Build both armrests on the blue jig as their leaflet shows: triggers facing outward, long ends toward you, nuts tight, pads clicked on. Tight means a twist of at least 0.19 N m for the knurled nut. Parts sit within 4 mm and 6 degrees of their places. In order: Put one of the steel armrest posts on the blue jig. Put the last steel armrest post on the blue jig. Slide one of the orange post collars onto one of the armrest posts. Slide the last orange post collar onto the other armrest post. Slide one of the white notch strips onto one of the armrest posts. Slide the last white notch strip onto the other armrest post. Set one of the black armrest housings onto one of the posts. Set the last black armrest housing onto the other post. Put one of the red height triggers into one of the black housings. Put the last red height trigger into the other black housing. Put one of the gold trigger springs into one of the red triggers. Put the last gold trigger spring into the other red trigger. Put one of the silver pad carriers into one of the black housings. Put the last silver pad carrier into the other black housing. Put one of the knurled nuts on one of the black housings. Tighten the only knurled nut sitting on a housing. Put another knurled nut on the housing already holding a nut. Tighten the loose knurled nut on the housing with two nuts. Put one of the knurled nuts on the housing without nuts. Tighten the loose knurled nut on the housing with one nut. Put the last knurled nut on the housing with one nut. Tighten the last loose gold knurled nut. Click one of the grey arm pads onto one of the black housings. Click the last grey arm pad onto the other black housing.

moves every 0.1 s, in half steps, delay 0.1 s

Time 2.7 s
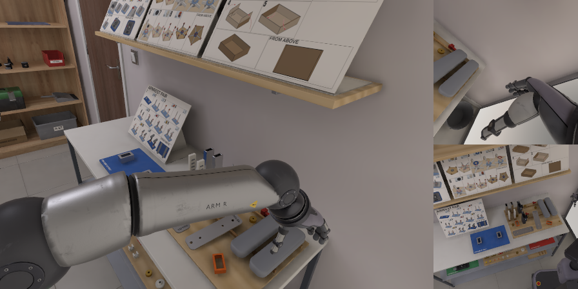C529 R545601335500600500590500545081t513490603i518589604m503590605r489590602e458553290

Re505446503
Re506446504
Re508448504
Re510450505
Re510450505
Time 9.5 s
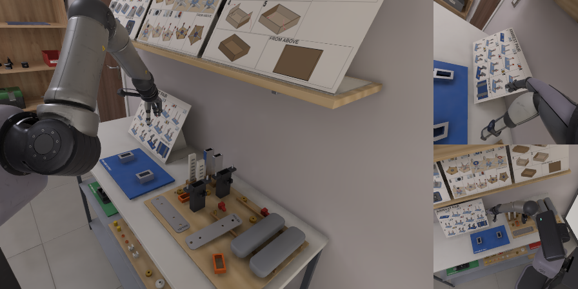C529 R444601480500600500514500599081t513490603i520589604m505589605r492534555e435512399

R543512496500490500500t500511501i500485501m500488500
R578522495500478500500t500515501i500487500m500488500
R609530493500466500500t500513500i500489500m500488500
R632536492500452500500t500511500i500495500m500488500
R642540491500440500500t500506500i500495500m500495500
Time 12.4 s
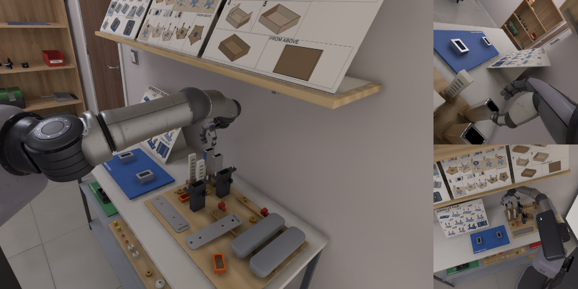C529 R500624473499600500435500576032t513517604i520562605m505562605r492534556e488556394

R500536500t501517496i499492498m500492497r500500498
R499542498t500504499i500497499m500497499r500500499
R497538499t501514497i499492499m500492498r500500498
R497528499t499492502i501503501m500503502r500500501
R497516499
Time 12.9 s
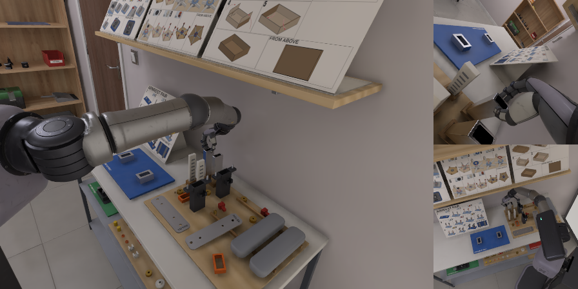C529 R500631473499600500435500576018t513526603i519557605m505556604r492534554e487560396

Rt499490502i501504501m500505502
R497502499500502500500t500496500m500502500
Rt500499500
hold
hold
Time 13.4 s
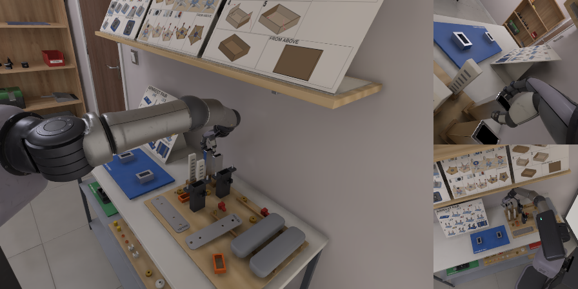C529 R500632473499600500435500576030t512518604i520561606m505560605r492534555e487561396

Rt500504500i500495500m500496500
Rt500505500i500494500m500495500
Rt500505500i500494500m500495500
Rt500504500i500493500m500495500
Rt500504500i500494500m500495500
Rt500499500i500497499m500495500
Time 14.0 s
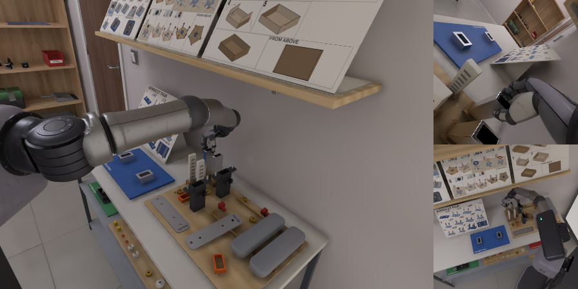C529 R500632473499600500435500576018t512523605i520553606m505554605r492534555e487561396

Ri499499499m500497500
R499498498t501509497i499494498m500497498r500500499
Rt502519494i498491497m500495497r500500497
Rt502524492i498488497m499492496
R497494499i498488496
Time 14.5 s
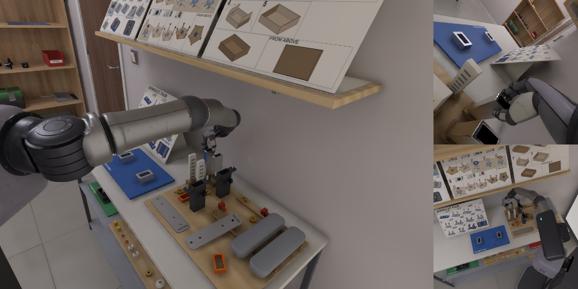C529 R501632473499600500435500576015t512524604i520551605m505552605r492534554e487561396

R497478499t502521493r500500498
R497458499m500491496r500500498
R496440499r500500498
R489434499
R466442507501500502500r500500498
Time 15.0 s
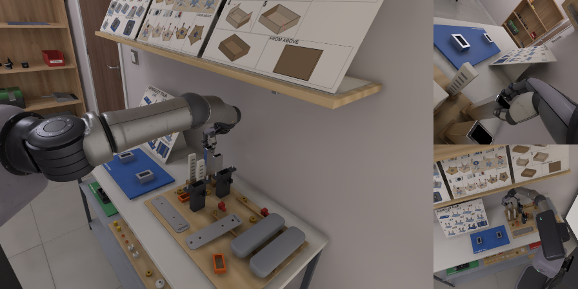C529 R500626473499600500435500576015t512524604i520551606m505552605r492534551e488556394

R437458514502498506500
R403472524504498513500
R373480531509498520500t504521493r500501498
R352484536511500528500
R341488536513500532500
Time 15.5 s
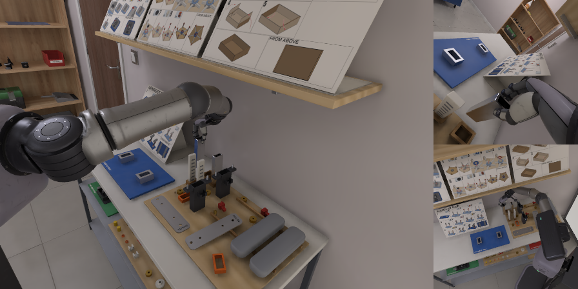C529 R485620478492600503435493576015t512524604i520551606m505552605r492534548e487551394

R335488537511500528500
R335490536509500522500r500501499
R334492538505500515500
R332494539503500509500
R332494541
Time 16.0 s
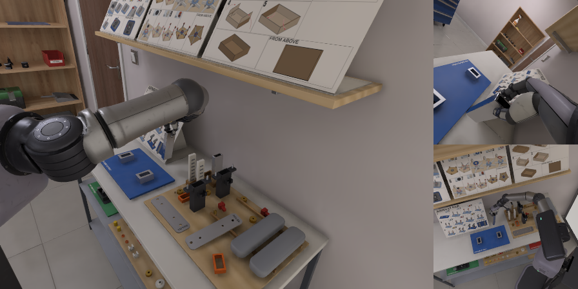C529 R453619486476597509437478575015t512524604i520551606m505552605r492536547e481551400

R332494541
R338496539
R346498536502500499500
R371504530501500497500
R400510522
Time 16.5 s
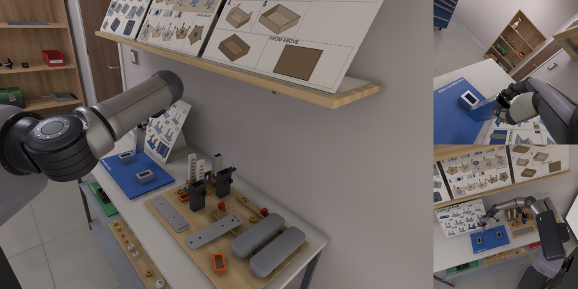C529 R421619495476597509437477575015t512524604i520551606m505552605r492536547e465549412

R439518514
R468522506
R488518502
R496510499
hold
